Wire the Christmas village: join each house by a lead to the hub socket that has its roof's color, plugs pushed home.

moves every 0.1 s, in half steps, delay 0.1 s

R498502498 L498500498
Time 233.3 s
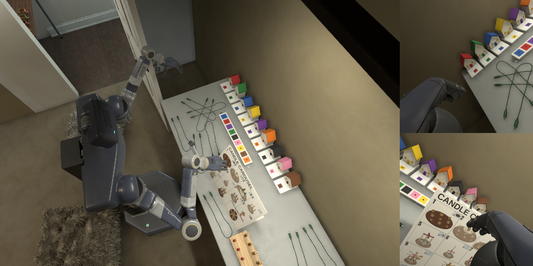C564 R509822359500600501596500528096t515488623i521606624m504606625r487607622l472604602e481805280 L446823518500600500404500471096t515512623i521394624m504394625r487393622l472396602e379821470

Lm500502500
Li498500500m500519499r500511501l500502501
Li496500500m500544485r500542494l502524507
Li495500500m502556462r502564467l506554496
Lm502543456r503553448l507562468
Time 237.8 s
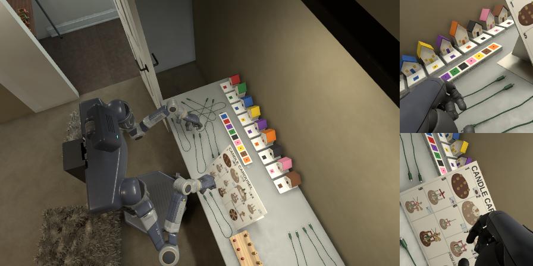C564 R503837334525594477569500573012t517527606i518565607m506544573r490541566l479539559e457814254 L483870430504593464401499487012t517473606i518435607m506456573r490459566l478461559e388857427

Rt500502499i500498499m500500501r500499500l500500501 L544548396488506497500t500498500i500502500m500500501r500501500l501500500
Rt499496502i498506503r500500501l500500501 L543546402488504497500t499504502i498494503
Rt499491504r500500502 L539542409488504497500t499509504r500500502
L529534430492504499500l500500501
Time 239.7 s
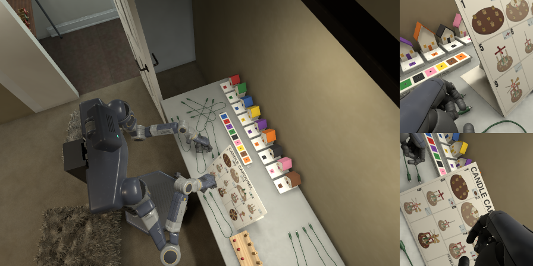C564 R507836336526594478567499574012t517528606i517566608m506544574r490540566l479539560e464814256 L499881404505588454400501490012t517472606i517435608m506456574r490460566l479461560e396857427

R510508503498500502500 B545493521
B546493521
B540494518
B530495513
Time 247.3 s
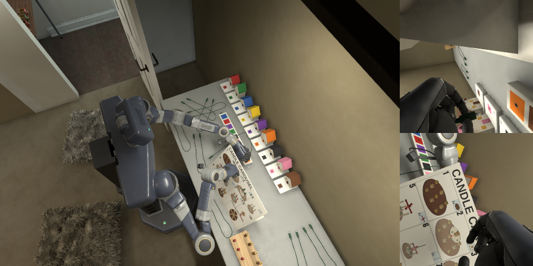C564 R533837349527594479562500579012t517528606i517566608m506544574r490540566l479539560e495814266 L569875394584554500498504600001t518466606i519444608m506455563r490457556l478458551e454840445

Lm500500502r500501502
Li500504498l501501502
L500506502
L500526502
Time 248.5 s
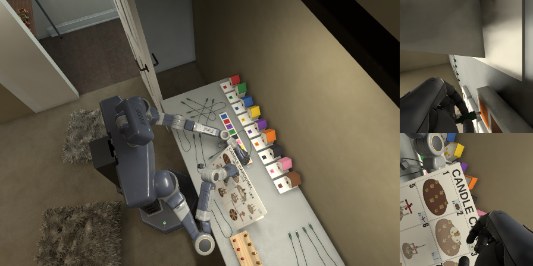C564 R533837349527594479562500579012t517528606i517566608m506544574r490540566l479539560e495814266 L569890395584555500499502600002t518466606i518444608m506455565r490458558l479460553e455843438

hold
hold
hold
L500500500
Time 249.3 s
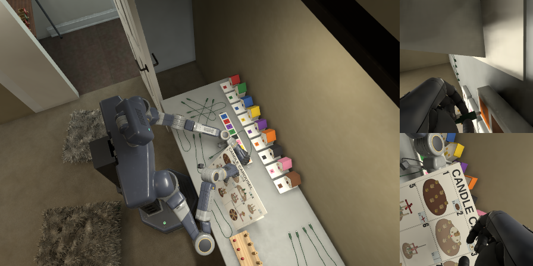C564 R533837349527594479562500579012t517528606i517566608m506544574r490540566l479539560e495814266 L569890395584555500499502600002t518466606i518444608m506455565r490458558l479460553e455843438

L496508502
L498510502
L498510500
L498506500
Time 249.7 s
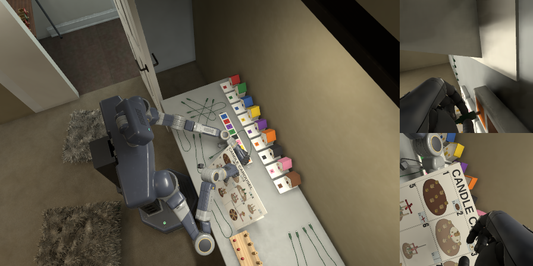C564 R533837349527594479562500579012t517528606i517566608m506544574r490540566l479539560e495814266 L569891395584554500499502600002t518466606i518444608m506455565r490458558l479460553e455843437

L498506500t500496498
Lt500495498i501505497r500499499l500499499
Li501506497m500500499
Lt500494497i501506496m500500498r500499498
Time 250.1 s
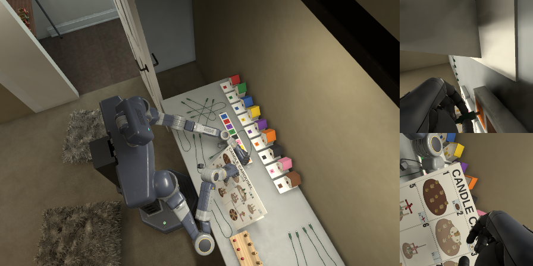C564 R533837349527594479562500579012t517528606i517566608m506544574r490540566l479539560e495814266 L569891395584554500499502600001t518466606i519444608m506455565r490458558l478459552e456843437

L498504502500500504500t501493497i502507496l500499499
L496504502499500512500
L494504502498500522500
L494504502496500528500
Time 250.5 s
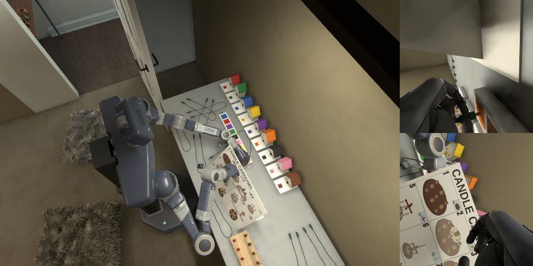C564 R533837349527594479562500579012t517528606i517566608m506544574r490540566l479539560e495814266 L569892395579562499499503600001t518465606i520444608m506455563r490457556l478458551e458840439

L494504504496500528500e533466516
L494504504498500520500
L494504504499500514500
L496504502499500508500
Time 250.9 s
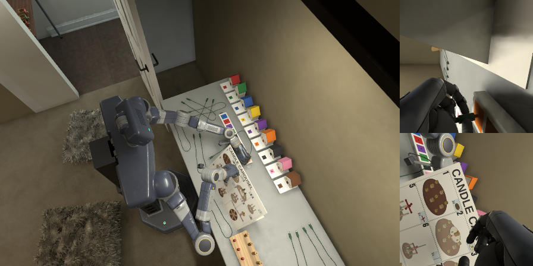C564 R533837349527594479562500579012t517528606i517566608m506544574r490540566l479539560e495814266 L568892395567574498498504600001t517465606i520443608m506455563r490457556l478458551e463835440

hold
hold
hold
hold
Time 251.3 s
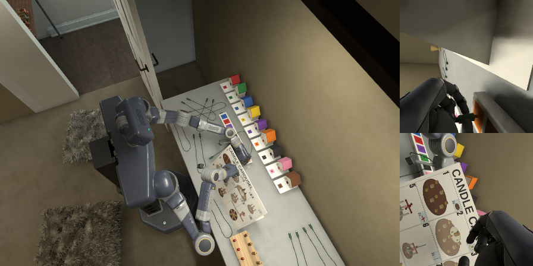C564 R533837349527594479562500579012t517528606i517566608m506544574r490540566l479539560e495814266 L568893395566575498497505600001t517465606i520443608m506455563r490457556l478458551e464835440

hold
hold
L496502500500502498500t501490495i501511494
Lt503482489i503519487m500500501r500500501l501501501
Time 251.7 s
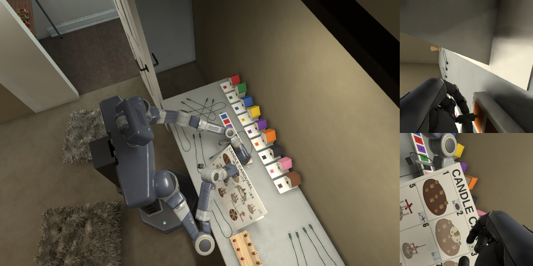C564 R533837349527594479562500579012t517528606i517566608m506544574r490540566l479539560e495814266 L568892395567575498498505600001t517465606i520443609m506455563r490457556l478458551e464835440

Lt504473481i505526479
L496504502t505472480i505527477
L496508502498502498500t505472480m500500499r500500499l500500499
L496512502496502498500
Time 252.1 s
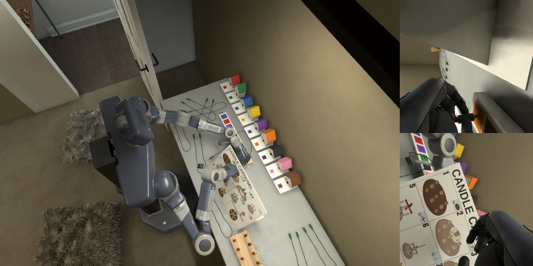C564 R533837349527594479562500579012t517528606i517566608m506544574r490540566l479539560e495814266 L567893396567574497499506600000t517464606i518442609m506455564r490457557l478459552e463835440

L496516502496500500500t505473479i507528476
L496520502496500500500
L496520502496500500500
L496524502496500500500
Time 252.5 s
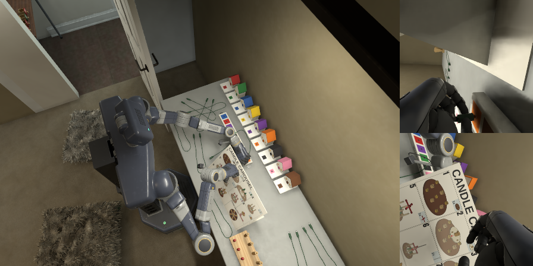C564 R533837349527594479562500579012t517528606i517566608m506544574r490540566l479539560e495814266 L567893396567574494499509600000t516463606i518442609m506455563r490457556l478459551e463836439

L496526502
L494524500498500502500
hold
hold
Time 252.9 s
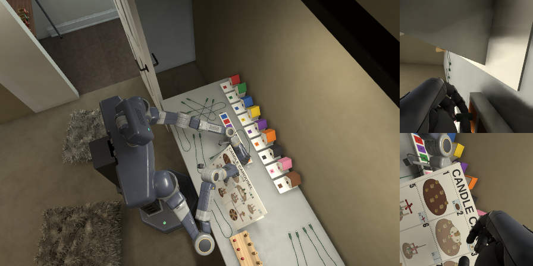C564 R533837349527594479562500579012t517528606i517566608m506544574r490540566l479539560e495814266 L568895396567574493498511599000t515463605i518441610m506455563r490457556l478459551e464836438

L494514500500502500500
hold
Lt506474481
L494510500t505480487i505523482m500500502r500500501l500500501
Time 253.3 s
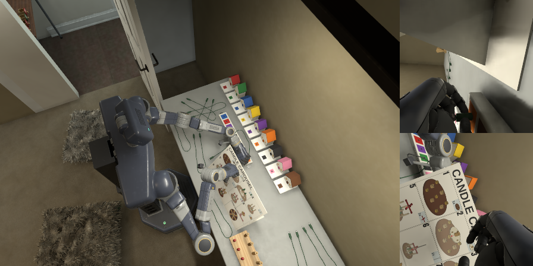C564 R533837349527594479562500579012t517528606i517566608m506544574r490540566l479539560e495814266 L568895396567574492499512599000t515463605i518441610m506455563r490457556l478459551e464836437

L494506500t503494497i502508493m500501506r500503503l500501503
Lt502507501i499495498m500503508r500503507l501502507
L494504502t502510502i499492498m500501506r500502509l501502505
L494500502t502511503i499491499m500500505r500500508
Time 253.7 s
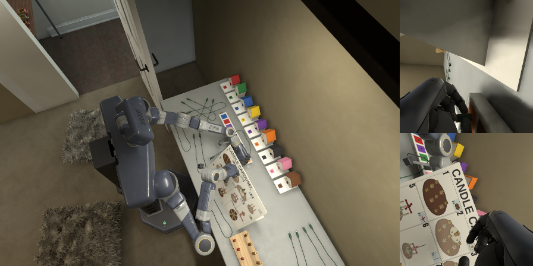C564 R533837349527594479562500579012t517528606i517566608m506544574r490540566l479539560e495814266 L567896396567574492499511599004t517467606i518438607m506458570r490460562l478461557e463836438

L492494501t501506501i500495500m500500505r500499506l500500502
L482482501t500501499i500499500m500499505r500499504
L468466502m500499503r500499503
L452452506m500499500r499500500l501500501
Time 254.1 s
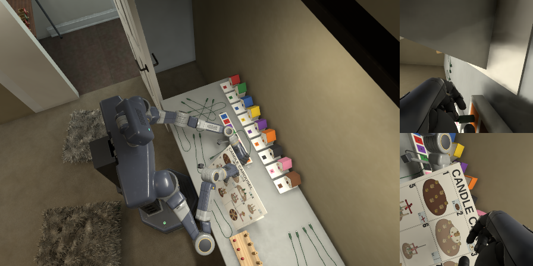C564 R533837349526594479562500579012t517528606i517566608m506544574r490540566l479539560e495814266 L563891396567574492499511599013t517472606i518434608m506457575r490459568l478461558e458839443

L440446507r500500498e446512552
L442450506e449508546
L450460504l500500501
L464472501
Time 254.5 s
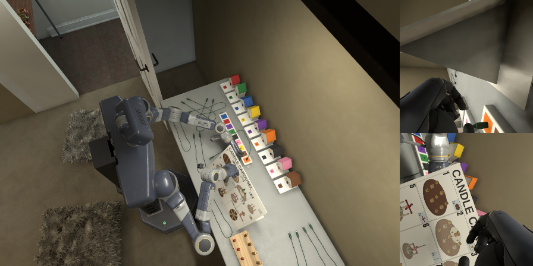C564 R533837349527594479562500579012t517528606i517566608m506544574r490540566l479539560e495814265 L551880398567574493499511599012t517472606i518434608m506456574r490460566l479461559e447842452

L476484502
L488492501
hold
L498502500500500500500
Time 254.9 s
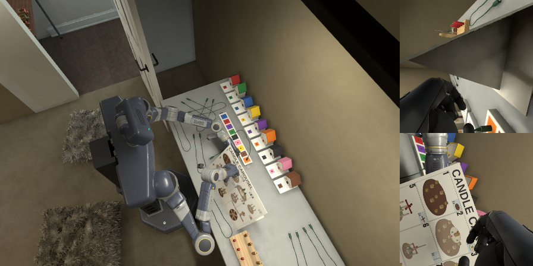C564 R533837349527594479562500579012t517528606i517566608m506544574r490540566l479539560e495814266 L548878398567574493499511599012t517472606i518434608m506456574r490460566l479461560e444842453

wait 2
L498500500
R502492504498494496500 L496500504498498506500i500501500
R513470509493484490500 L491502513495492518500
R527448516491472485500 L486504521490486533500
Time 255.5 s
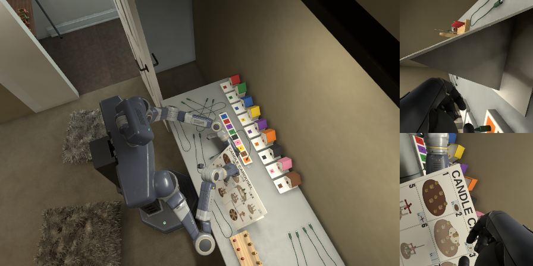C564 R535834350531593478557500582012t517528606i517566608m506544574r490540566l479539560e497811266 L547878399562578493495512599012t517472606i518434608m506456574r490460566l479461560e445842454

R538434523488462479500 L478504530487480545500
R544432525488456473500 L472502530486476553500e522470522
R544440525490454471500 L468500529484474555500e522470522
R540454519492460473500 L464500525484474555500e517476519
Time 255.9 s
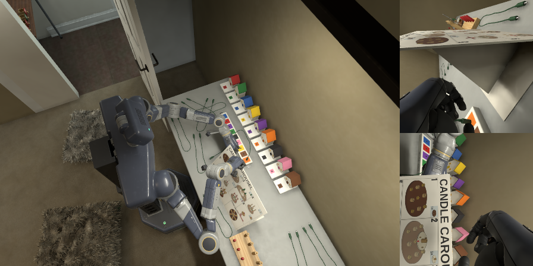C564 R545819355553583484529500596012t517528606i517566608m506544574r490540566l479539560e502802266 L541879405530595492473516595012t517472606i518435608m506456574r490460566l479461560e448837458

R529472514496470480500 L460498523484474555500e511480515
R517486509499482488500 L455494519484474555500e507482514
R506496504500492494500 L449492516484474555500e503486512
L445498510482476556500e497494510
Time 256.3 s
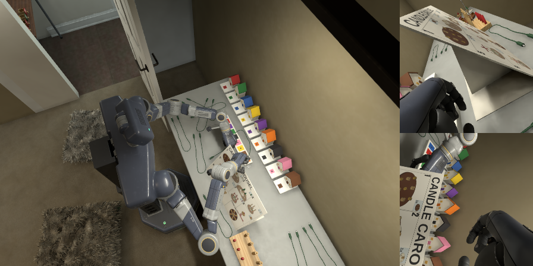C564 R551815357563577491514500599012t517528606i517566608m506544574r490540566l479539560e501801265 L530878409491598483449510586012t517472606i518435608m506456574r490460566l479461560e449834460

R496502500 L440506505484478551500e492500507
L444516498487484543500
L459526493492492527500
L475528492495496512500
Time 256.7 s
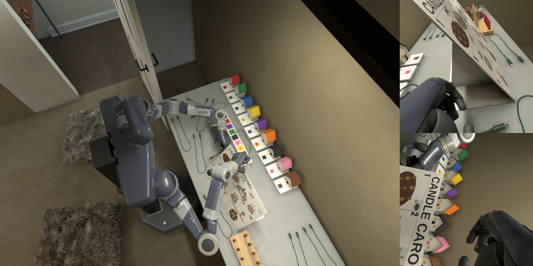C564 R550815358564577491514500599012t517528606i517566608m506544574r490540566l479539560e501801265 L518881409465589471437500578012t517472606i518435608m506456574r490460566l479461560e447836460

L490516495
hold
hold
hold
hold
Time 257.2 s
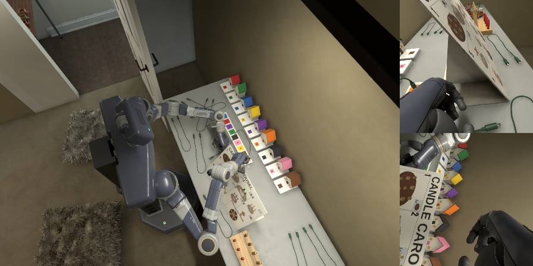C564 R550815357563577491514500599012t517528606i517566608m506544574r490540566l479539560e501801265 L517882408463588470437500578012t517472606i518435608m506456574r490460566l479461560e446837460

hold
R496500500
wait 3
L485518491500502500500
L472536480500506500500
L466554475500512498500
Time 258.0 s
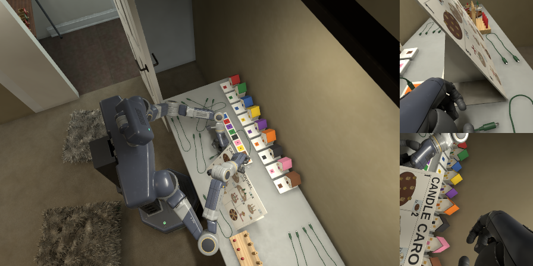C564 R550815358563577491514500599012t517528606i517566608m506544574r490540566l479539560e501801265 L514886406462588471438500579012t517472606i518435608m506456574r490460566l479461560e444838459

L466566473500516498500
L472568478500514500500e503510484
L481562485500508500500e505506488
L490548495
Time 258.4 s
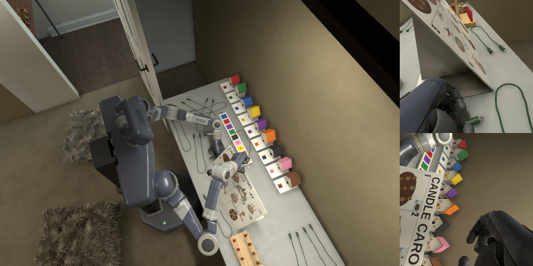C564 R550815357563577491514500599012t517528606i517566608m506544574r490540566l479539560e501801265 L508900401460588475446500584012t517472606i518435608m506456574r490460566l479461560e444842455

L494532498
L498518500
hold
L498504500t500499501
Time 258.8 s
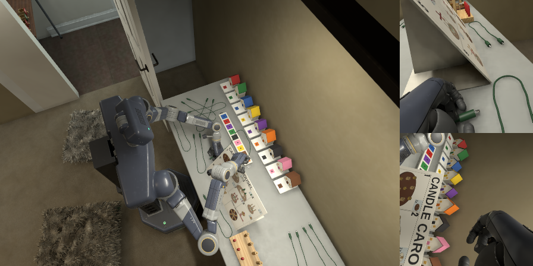C564 R550814357564577491514500599012t517528606i517566608m506544574r490540566l479539560e501801265 L508904401461588474446500584012t518472606i518435607m506456574r490460566l479461560e444842453

hold
Lt499496501i500504501
Lt499495500
Li500505500
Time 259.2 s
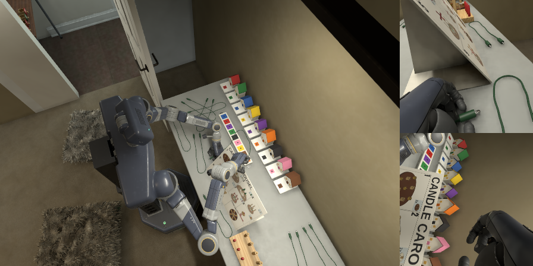C564 R550815357564577491514500599012t517528606i517566608m506544574r490540566l479539560e501801265 L508904401461588474446500584008t518469606i518437608m506457574r490460566l479461560e444842453

L496502500i501505500
Li501505500
L498502500t500498500i501505500
Li500501500
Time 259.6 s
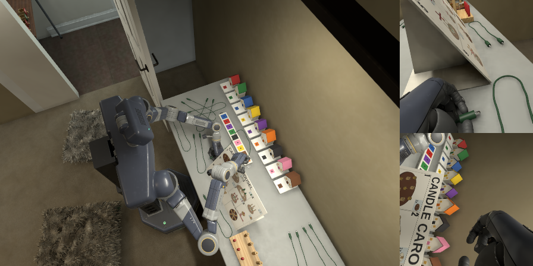C564 R550815357563577491514500599012t517528606i517566608m506544574r490540566l479539560e501801265 L508904401461588474446500584003t517467606i519442608m506457574r490460566l479461560e444842453

Lt500500499i500502499r500500499
L498504500t500497498i500504497m500500497r500500497l500500498
Lt501496498i501505497l501500497
L498502500t501496499i501504498m500500497r500500497
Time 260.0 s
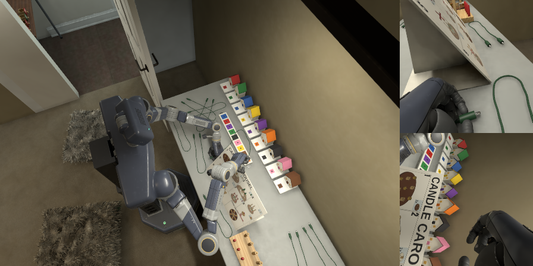C564 R550815357564577491514500599012t517528606i517566608m506544574r490540566l479539560e501801265 L508904401461588475446500584001t518466605i519443607m507456572r490460564l479461558e444842453

L498502500t500498499i500503499m500500497r500500497l501499497
Lt500500499i500501500m500500497r500500497
L498504500m500500497r500500497l500500498
Lm500500497r500499497l500500498
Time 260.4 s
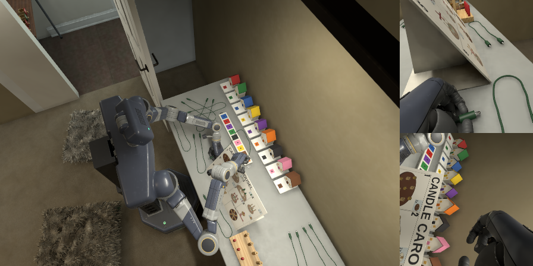C564 R550815357564577491514500599012t517528606i517566608m506544574r490540566l479539560e501801265 L508904401461588474446500584002t518466605i519443607m507456568r490460561l479460555e444842453

Lt500499500i500502499
Lt500498500m500499498l500499498
Lt500497499i500503499m500499498r499499498
Li501504498m500499497l500499498
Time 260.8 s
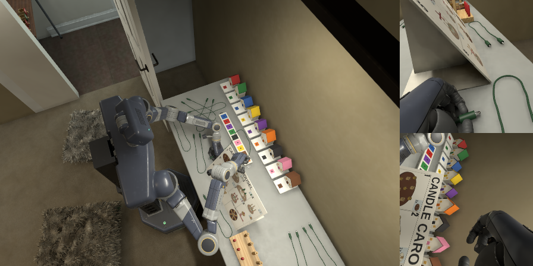C564 R550815357564577491514500599012t517528606i517566608m506544574r490540566l479539560e501801265 L508904401461588474446500584002t518466605i519443607m507455565r490458558l479459553e444842453

Lt500496498
Li501505498r500499498
L498498500m500500499l500499499
L502472504502502498500t500495498i501507498r500499499
L509442511504502494500i501506498
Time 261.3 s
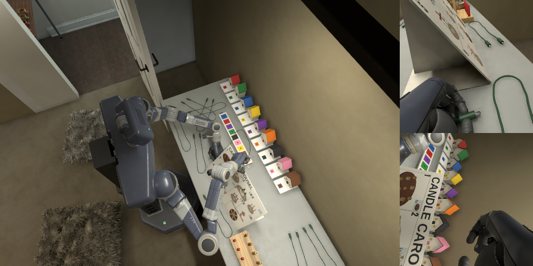C564 R550815357563577491514500599012t517528606i517566608m506544574r490540566l479539560e501801265 L508902401461589475447500585001t518465605i519443608m507455563r490457556l478458551e443842454

L523424534508500479500t500498499i501504499
L536424555515500461500m500500501r500500501l501501501
L547442569520504448500t500498499i500503498m500500502e477484536
L552466570524506444500r500501502l501501502e476488528
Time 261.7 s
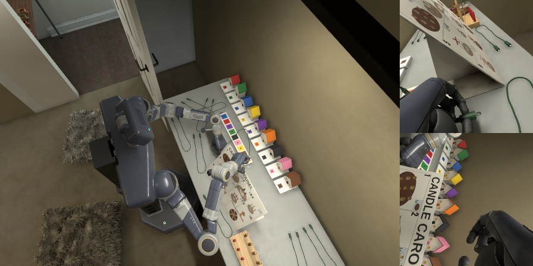C564 R550815357564577491514500599012t517528606i517566608m506544574r490540566l479539560e501801265 L517887412486598485448505586001t518466606i519443608m507455564r490457557l478459552e439840461

L556482570526506442500m500501502e475498518
L557488568528506442500i501504498e475504508
L559490564530506444500e478506502
L561488562530506444500e482508497
